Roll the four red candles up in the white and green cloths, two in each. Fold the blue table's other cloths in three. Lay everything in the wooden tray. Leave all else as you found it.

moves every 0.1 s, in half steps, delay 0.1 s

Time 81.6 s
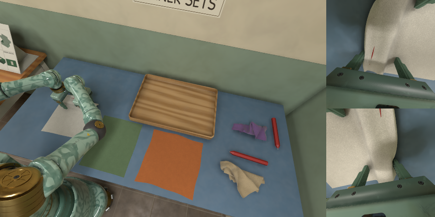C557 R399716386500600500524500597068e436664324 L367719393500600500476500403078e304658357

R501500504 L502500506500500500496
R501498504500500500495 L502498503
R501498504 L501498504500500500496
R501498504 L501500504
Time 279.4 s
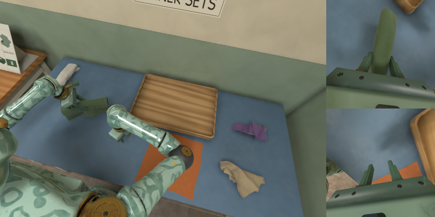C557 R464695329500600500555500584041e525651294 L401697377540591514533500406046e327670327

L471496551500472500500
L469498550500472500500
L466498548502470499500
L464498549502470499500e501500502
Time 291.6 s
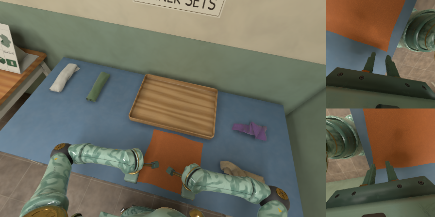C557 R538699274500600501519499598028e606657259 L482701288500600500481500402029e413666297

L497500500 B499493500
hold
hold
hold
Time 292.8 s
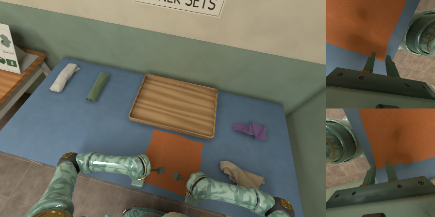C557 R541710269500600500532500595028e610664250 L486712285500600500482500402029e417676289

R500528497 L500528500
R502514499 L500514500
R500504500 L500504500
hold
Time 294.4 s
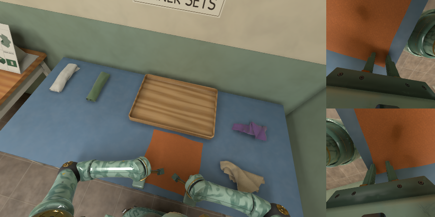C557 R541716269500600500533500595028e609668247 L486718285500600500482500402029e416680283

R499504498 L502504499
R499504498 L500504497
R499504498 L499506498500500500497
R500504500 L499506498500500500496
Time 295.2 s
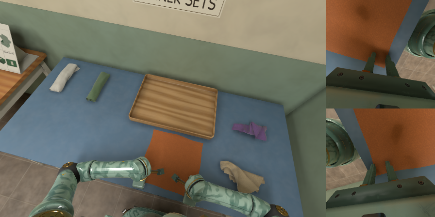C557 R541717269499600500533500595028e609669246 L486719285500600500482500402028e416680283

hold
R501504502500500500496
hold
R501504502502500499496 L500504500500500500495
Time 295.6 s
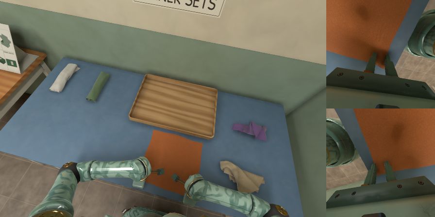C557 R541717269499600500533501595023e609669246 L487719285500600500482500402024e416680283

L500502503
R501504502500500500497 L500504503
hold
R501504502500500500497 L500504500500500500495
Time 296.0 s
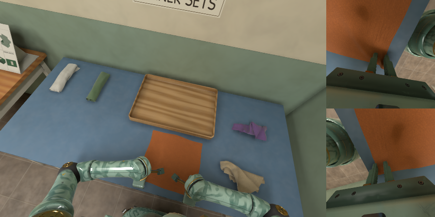C557 R541717269499600499532501595017e609669246 L487719285500600499482499402019e416680283

R502504503
R502504503502500499496 L500504503500500500495
hold
R502504503502502499497
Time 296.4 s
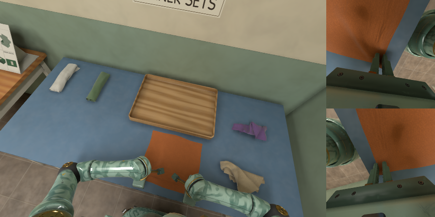C557 R541717270500600500532500595011e609669246 L487719286500600499482499402009e416680283

hold
R503504500500500500497 L498504501501500502497
R503504500 L500504503501500502505
L500504503500500500495
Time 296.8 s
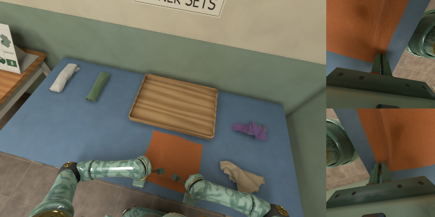C557 R541717270499600500533500595007e609669246 L487719286500600500482500402005e417680284

R502504503
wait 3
R503506500
hold
R503504500
hold
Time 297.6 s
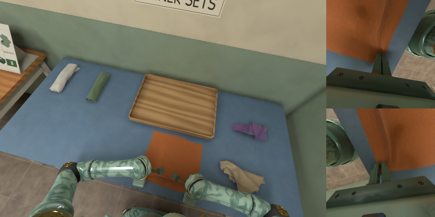C557 R541717270499600500533500595007e609669246 L487719286500600499482500402001e417680283

hold
R502498503 L500498503
R502490503499498498500 L500492503501504502500
R504478505499494498500 L500482503503508500500
R502470506502492499500 L501474504502508499500
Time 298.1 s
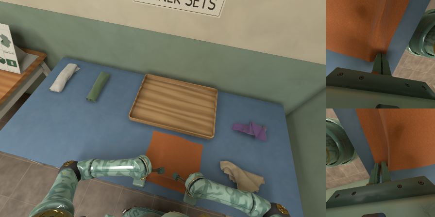C557 R542715271500600499531501595007e609667248 L487717287500600500479500402001e417679285

R502470509502494499500 L502474509500508500500
R503474510499494498500 L503476510498508501500
R504476512494496499500 L504478512496506501500
R505476514490498503500 L504478512492502503500
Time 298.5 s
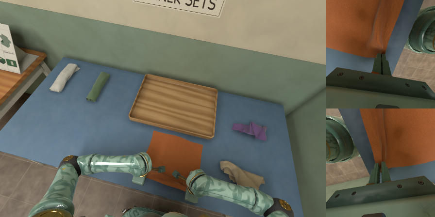C557 R542709273501600499527501596007e610663252 L488712289500600499474499403001e418675290

R506478518488500504500 L505478516488500504500
R508482521488500504500 L505478521488500504500
R508484524488500504500 L507482522488500504500
R508488524487500502500 L507488522488500504500e515490514
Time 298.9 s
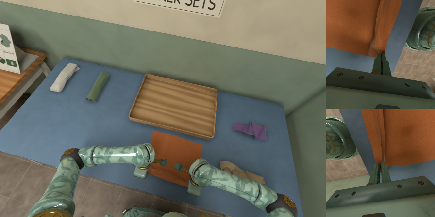C557 R543706277498600491526509596007e610659254 L489708293497600492474491404001e420670295

R508494524487500502497 L508494524487500502500e514494509
R508500521490500503500 L507498522487500502500e514494509
R504500512494500502500 L504498512
hold
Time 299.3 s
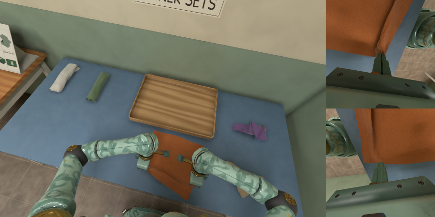C557 R545705282496598482526518595000e610657257 L490707297495598482474481405001e423668298

hold
R497500492503500500510 L498500494502500499500
R496502488504500499515 L496502488504500499500
R493504480508500497500 L495504479509500498500
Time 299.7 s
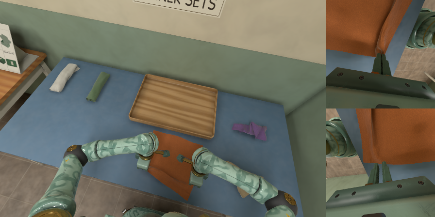C557 R545705281496598483526517595015e610657256 L490707296495599484474483405001e422668297

R492506476510500497510 L494506475510500497500
R492508476512500499500 L492510476510500497500
R492510479510500497508 L493512478509500498500
R493512480510500497500 L494512482509500498500
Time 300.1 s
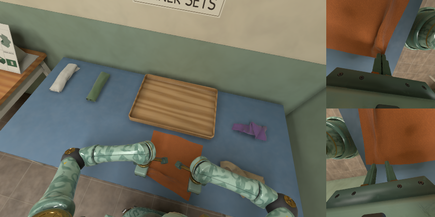C557 R543707276498600491526509596033e610659254 L489709291497600491474491404001e420671294

R494512485510500497500 L495514484508500497500
R495512486509500498500 L495516484508500497500
R495514486 L497518485506500498500e493524473
R496516488504500499500 L496522488506500498500e496526471
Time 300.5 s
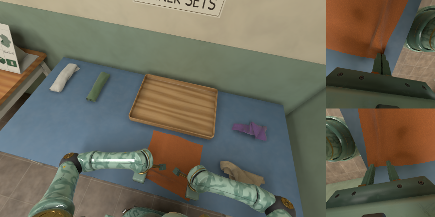C557 R542709273499600497526503596033e610662252 L487712288499600497474497404001e418675290

R497518490506500498500 L497524490504500499500e496524471
R497514492 L497522492504500499500
R499510496502500499500 L498516494
R500506497
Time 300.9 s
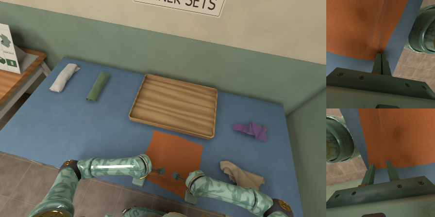C557 R541713271500600500526500596033e609665250 L487717286500600500474500403001e417679284

hold
L500500500
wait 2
R495500496500502500500
R491500494501506502500
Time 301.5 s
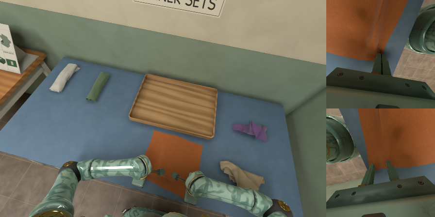C557 R541713271500600500527500596033e609665250 L487717286500600500474500403001e417680284

R488502491501508502500
R487504489500510500500
R490506493500508500500
R495508496500506500500
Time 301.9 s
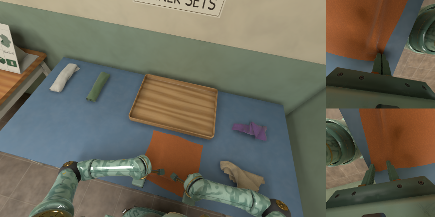C557 R539714269500600500532500595033e608666251 L487717286500600500474500403001e417680284

R499510498
R500510497
hold
R500502500
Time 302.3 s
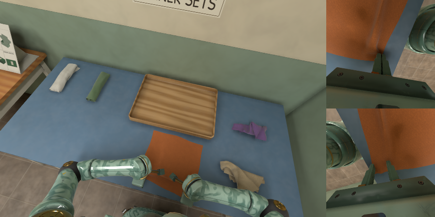C557 R539716269500600500534500594033e607667250 L487717286500600500474500403001e417680284

hold
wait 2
R500500500
R500502500
R500504500
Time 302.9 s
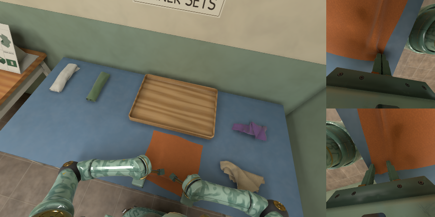C557 R539716269500600500534500594033e607667250 L487717286500600500474500403001e417680284

R500506497
R500506497
R500504500
R500504500
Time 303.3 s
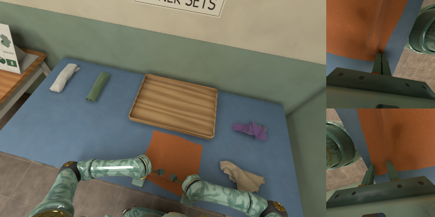C557 R539717269500600500534500594033e607668249 L487717286500600500474500403001e417680284

R500506500
hold
R500504500502500499496
hold
R501504502502502499496
R502504503
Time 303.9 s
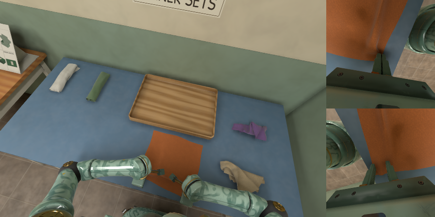C557 R538717269500600500534500594025e607668249 L487717286500600500474500403001e417680284

R502504503500500500496
R502504503
R502504503502500499496
R502504503
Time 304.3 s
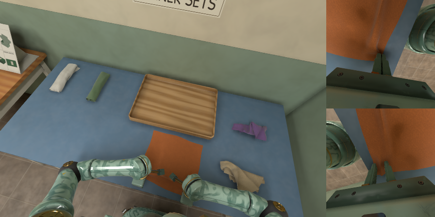C557 R539717270500600500534500594018e607668249 L487717286500600500474500403001e417680284

R501504504502500499496
hold
R502504503500500500496
R502504503
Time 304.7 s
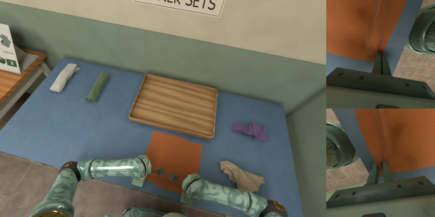C557 R539717270500600500534500594010e607668249 L487717286500600500474500403001e417680284

R502504503500500500497
hold
R501504502502500499497
R501504502
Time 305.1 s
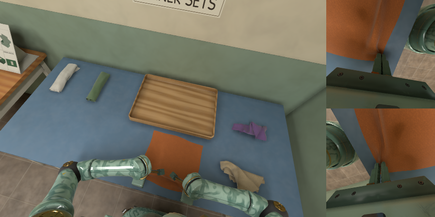C557 R539717271500600500534500594002e607668249 L487717286500600500474500403001e417680284

hold
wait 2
R501504502500500500506
hold
hold
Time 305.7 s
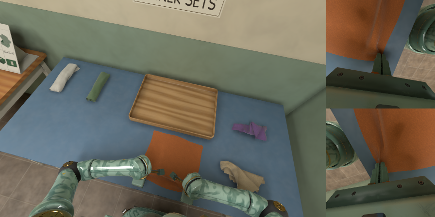C557 R539717271500600500534500594002e607668249 L487717286500600500474500403001e417680284

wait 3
R500498500
R500496500
R500494500
R499492498
R499492498
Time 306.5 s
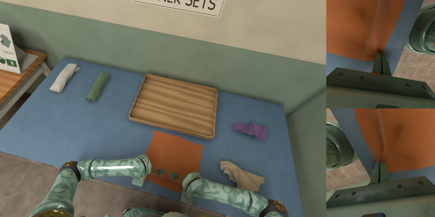C557 R539716271500600500534500594002e607667250 L487717286500600500474500403001e417680284

R500492500
hold
hold
hold
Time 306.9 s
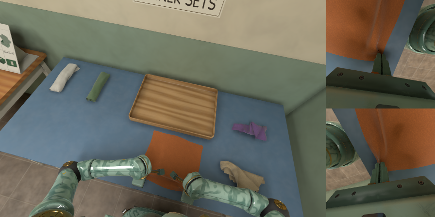C557 R539715271500600500534500594002e607666251 L487717286500600500474500403001e417680284

R502492499 L500494500
R503484500500496500500 L501486502500502500500
R504476505500492500500 L502478506
R504472509498492501500 L504474509501502502500
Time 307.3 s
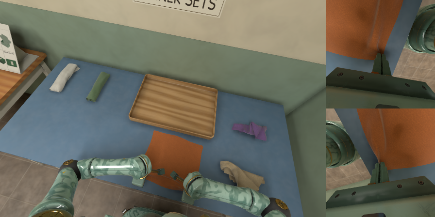C557 R540712271500600500531500595002e608664252 L487715287500600500473500404001e417678286

R505472511496494501500 L504474512498502501500
R507474512494496502500 L505476514494502502500
R507476517490498503500 L505476516490500503500
R509478518488500504500 L507476520488500504500
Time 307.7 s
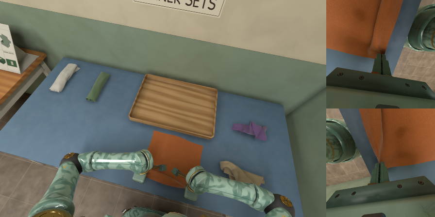C557 R541707274499600496528505596002e610659255 L488709290498600496472496404001e419672293

R508482521488500504500 L508480524487500502500
R509488523488500504500 L508486524487500502500
R509492523488500504500 L508492524488500504500e517490513
R508496521487500502500 L507496527488500504500
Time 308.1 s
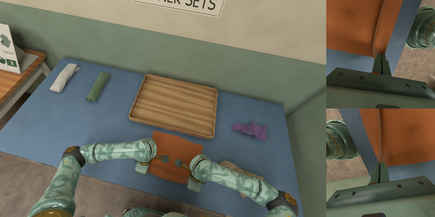C557 R543704279496599486528514595002e610656256 L490706296496599487472486405001e422668297

R508502521485500503500 L507498527487500502500
R508502521486500505500 L507500527487500502500
R508502521488500504500 L507502527486500505500
R508504521488500504500 L509502526486500505500e517480520
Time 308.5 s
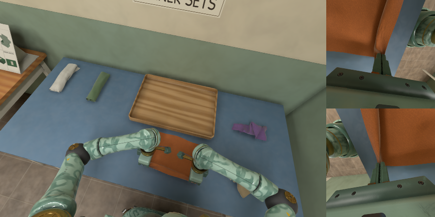C557 R545704284493597476528525593002e609655258 L492707301493597476473475407001e426666300

R508506521488500504500 L507504527488500504500e516482518
R508506521488500504500 L508506524490500503500
R507510520488500504500 L508510524490500503500
R509514518490500503500 L507512522490500503500
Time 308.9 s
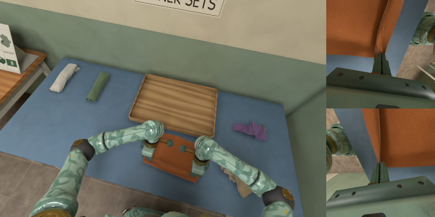C557 R547706289490594467527534590002e607655261 L493708307490594467473466410001e431663303

R509518518490500503500 L507516522490500503500
R506520518490500503500 L505520521490498503500
R505522516493500500500 L507522520
R503524515496498501500 L503522518496500501500
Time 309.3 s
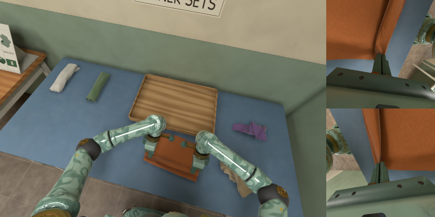C557 R548710293488591460526542587002e604657263 L495713312488591461475459412001e436664303

R503520510e484516499 L502518513
R503514508500500500500e489514498 L502514509
R502506503
L500502500
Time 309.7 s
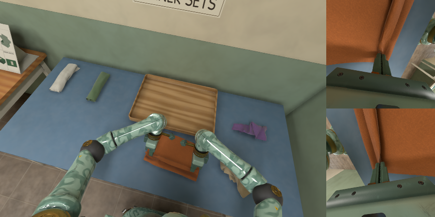C557 R549714295488591459525543587002e601659263 L495716314488590459475457413001e438665302

hold
hold
R500502500504500499500 L499502498506500498500
R498504501509500496500 L499504498510500497500
R499504498512500496500 L498504497512500496500
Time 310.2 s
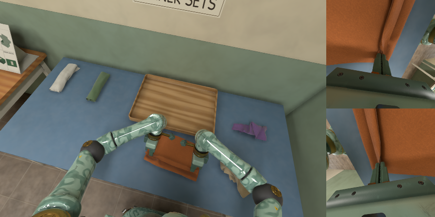C557 R549714295488592461525540588002e602660262 L495716314489592462474460412001e437667301

R499504498510500497500 L499504496510500497500
R499502498506500498500 L500504497506500498500
hold
hold
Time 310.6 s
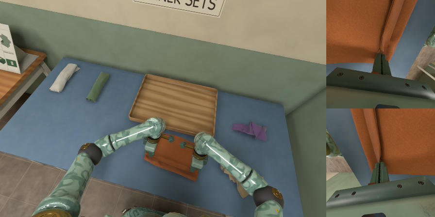C557 R549715295491594467526534590002e602660261 L495717313491594468474466410001e435668300

hold
R500500500500500500510 L500498500500500500510
R501500502503500500508 L500498503503500500508
R501500504504500499500 L501498504
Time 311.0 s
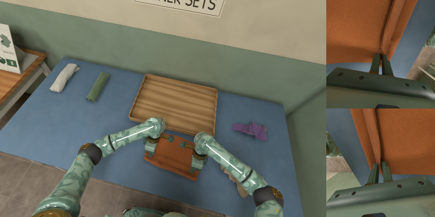C557 R549715295491594467526534590012e602660261 L495717314491594468474466410010e436668300

R501498504504500499504 L500498503503500500505
R501498504 L500498503502500499500
R501498504502500499500 L500498503502500499500
hold
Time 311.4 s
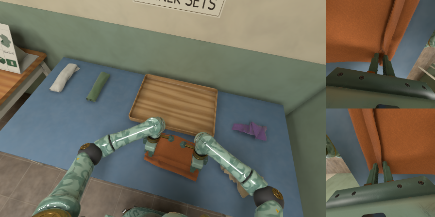C557 R549715297491595470527532591014e602661261 L495717315491595470474468409014e435668300

hold
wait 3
R501500502507500500500 L502500503508500497500
R502502506515500497500 L502502506515500497500e494518485
R503502510522500493500 L503504510522500493500
